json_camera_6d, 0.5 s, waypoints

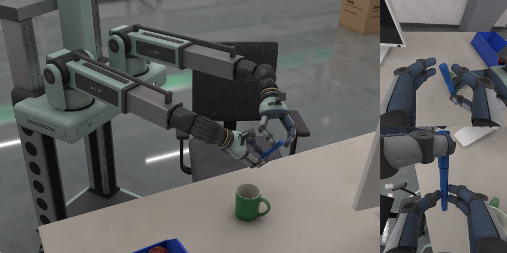R 227 93 1424, 78 35 52, 6 79 -61, 7, tips 0 -11 144, 12 13 146, -12 13 146. L 274 44 1371, 10 87 -48, -98 -1 -22, 29, tips 0 24 145, 12 -22 146, -12 -22 147. Camera 975, 1 -86 -50
{"right": {"position": [0.227, 0.093, 1.424], "rotation": [0.629, -0.507, -0.589, 0.058, 0.786, -0.615], "gripper": 0.007, "thumb": [0.000, -0.011, 0.144], "index": [0.012, 0.013, 0.146], "middle": [-0.012, 0.013, 0.146]}, "left": {"position": [0.274, 0.044, 1.371], "rotation": [0.190, -0.493, -0.849, -0.976, -0.005, -0.216], "gripper": 0.029, "thumb": [0.000, 0.024, 0.145], "index": [0.012, -0.022, 0.146], "middle": [-0.012, -0.022, 0.147]}}

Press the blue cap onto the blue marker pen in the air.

{"right": {"position": [0.196, 0.119, 1.390], "rotation": [0.369, -0.761, -0.534, 0.162, 0.618, -0.769], "gripper": 0.000, "thumb": [0.000, 0.017, 0.127], "index": [0.012, -0.010, 0.134], "middle": [-0.012, -0.012, 0.133]}, "left": {"position": [0.216, 0.063, 1.355], "rotation": [0.132, -0.400, -0.907, -0.982, 0.069, -0.174], "gripper": 0.029, "thumb": [0.000, 0.024, 0.145], "index": [0.012, -0.023, 0.146], "middle": [-0.012, -0.022, 0.147]}}
